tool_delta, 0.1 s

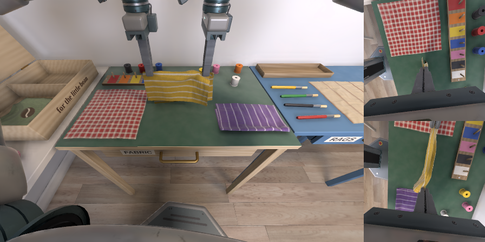R 83 239 430, 0 100 0, 0 0 100, 2. L -112 238 430, 0 100 0, -1 0 100, 2. Base. Camera 1193, 0 76 65, 100 0 0

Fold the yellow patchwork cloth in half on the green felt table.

R500502496500500500498 L500501497500500500498
